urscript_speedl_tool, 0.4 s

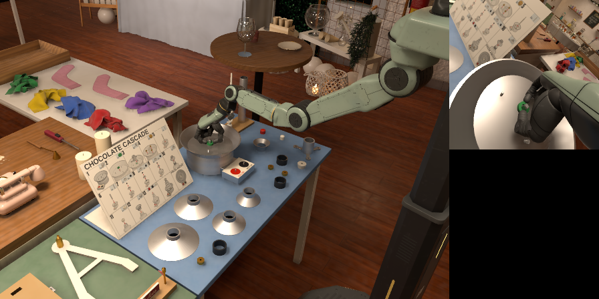R -37 1013 1536, 10 99 -4, -99 10 11, 11, tips 22 35 129, 24 75 131, 8 54 78, -13 50 69. Base. Camera 1113, 2 56 83, 100 -3 0

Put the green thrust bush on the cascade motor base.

speedl(in_tool([0.000, 0.001, 0.009, 0.00, 0.00, 0.00]), a=5)
rq_move(240)
set_thumb([0.000, 0.000, 0.000])
set_index([0.000, 0.000, 0.000])
set_middle([0.000, 0.000, 0.000])
set_ring([0.000, 0.000, 0.000])
set_base([0.000, 0.000, 0.000])
